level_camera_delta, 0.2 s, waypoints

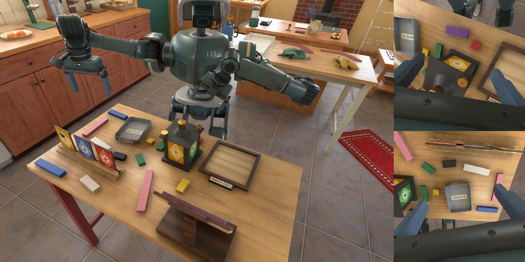R -354 389 665, 0 100 0, -99 0 16, 110. L 54 477 745, -33 92 21, 87 38 -33, 110. Base. Camera 1510, 2 64 76, 100 -3 0

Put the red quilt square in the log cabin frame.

R500500500 L489508511493507489500
